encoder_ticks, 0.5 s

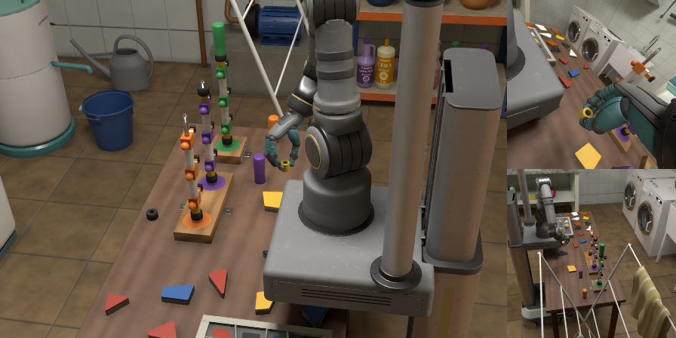R joints 56 6 -21 140 38 64 -126, 185 -155 188, -12 23 -97, 89 45 -1, 12, tips 13 26 104, 20 51 105, 6 51 105. Torso joints 588. Base. Camera -20 1079 1069, 18 -79 -58, -98 -19 -4
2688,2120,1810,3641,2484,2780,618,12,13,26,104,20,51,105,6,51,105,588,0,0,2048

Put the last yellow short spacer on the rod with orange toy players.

2558,1880,1939,3605,2463,2856,865,0,14,36,101,19,46,104,5,46,103,588,0,0,2048
